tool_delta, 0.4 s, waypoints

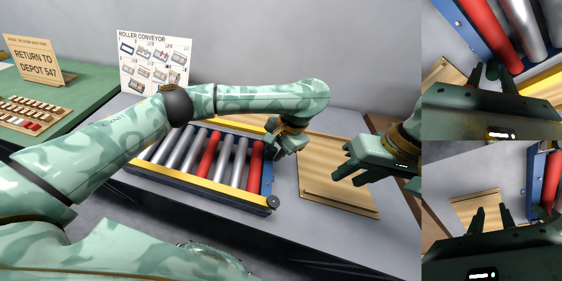R 320 312 134, 1 100 1, -95 1 30, 33. L 206 392 259, 0 100 0, -39 0 92, 39. Base. Head 17 52. Camera 469, 0 78 62, 100 0 0

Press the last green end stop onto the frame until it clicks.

R500500500 L505503450 B500500500 E499500
